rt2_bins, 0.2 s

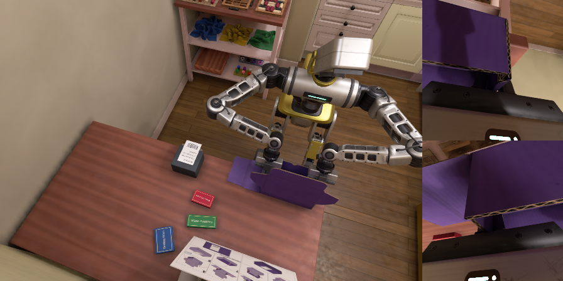R 447 -124 879, 50 -1 -87, 1 100 0, 3. L 439 106 888, 51 4 -86, 0 100 5, 19. Base. Camera 985 -155 2059, -48 -19 -86, -33 94 -3

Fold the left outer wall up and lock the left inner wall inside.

0 128 128 128 128 128 128 255 128 128 121 128 128 128 214 128 128 128
